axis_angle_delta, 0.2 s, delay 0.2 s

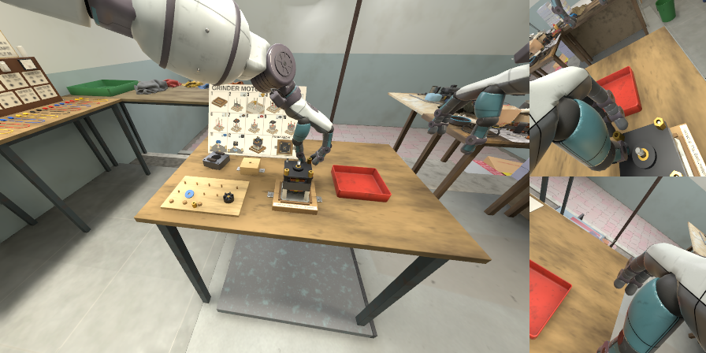R 726 -448 220, -1 0 -100, 100 -5 -1, 90, tips 22 3 153, 34 113 155, 9 113 154. L 725 -91 140, -1 1 -100, -14 99 1, 16, tips 21 -40 153, 34 -76 154, 9 -76 154. Base. Head 4 38. Camera 264 7 419, 79 6 -61, 7 -100 0

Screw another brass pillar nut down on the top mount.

right position: 0.0 -0.1 -0.1; gripper: 9.0; thumb: 0.0 0.0 0.0; index: 0.0 0.0 0.0; middle: 0.0 0.0 0.0
left position: -0.1 0.0 0.1; rotation: -0.03 -0.02 1.00 23.2; gripper: 1.7; thumb: 0.0 0.0 0.0; index: 0.0 -0.1 0.0; middle: 0.0 0.0 0.0
base: 0.0 0.0 0.0
